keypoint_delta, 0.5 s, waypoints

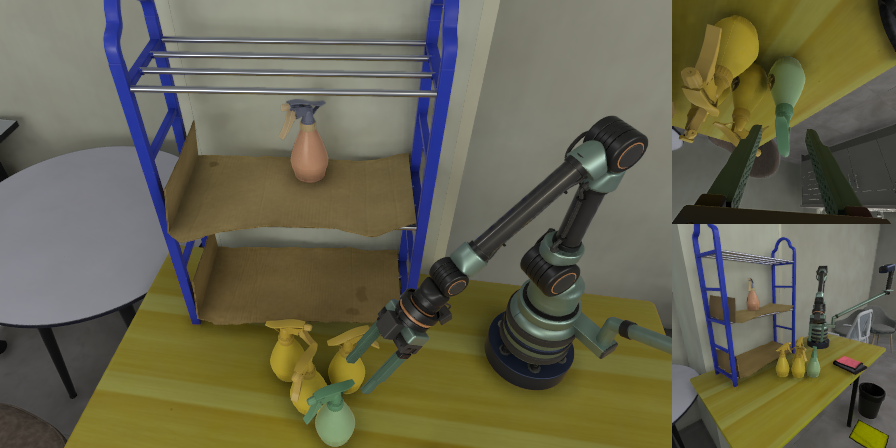R 44 793 466, -56 79 -24, 39 0 -92, 51. Camera 982, 0 69 72, 100 0 0

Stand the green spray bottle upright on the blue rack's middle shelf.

R483576492460456485459455484
